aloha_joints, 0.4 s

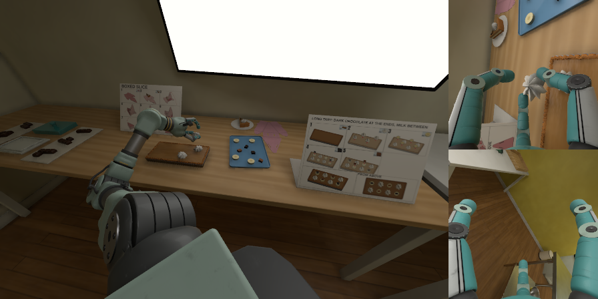R joints 141 -11 51 139 44 132 87, 258 -469 472, 84 -45 -29, -32 -86 40, 142, tips 0 -82 147, 71 41 147, -71 41 147. L joints -35 52 73 102 102 -83 66, 318 702 120, 81 15 -57, -13 -90 -41, 43, tips 0 31 146, 20 -12 144, -29 -17 146. Torso joints 243. Base. Head 56 37. Camera 70 74 512, 44 66 -61, 83 -56 0
[-0.616, 0.904, 1.282, 1.772, 1.788, -1.444, 1.147, 0.30, 0.000, 0.031, 0.146, 0.020, -0.012, 0.144, -0.029, -0.017, 0.146, 2.453, -0.185, 0.893, 2.426, 0.770, 2.311, 1.524, 1.00, 0.000, -0.082, 0.147, 0.071, 0.041, 0.147, -0.071, 0.041, 0.147, 0.243, 0.000, 0.000, 0.000, 0.981, 0.653]

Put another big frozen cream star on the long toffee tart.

[-0.712, 0.780, 1.480, 1.798, 1.684, -1.511, 1.276, 0.19, 0.000, 0.025, 0.145, 0.020, -0.012, 0.144, -0.023, -0.008, 0.144, 2.451, -0.186, 0.893, 2.426, 0.770, 2.311, 1.525, 1.00, 0.000, -0.082, 0.147, 0.071, 0.041, 0.147, -0.071, 0.041, 0.147, 0.243, 0.000, 0.000, 0.000, 0.980, 0.652]
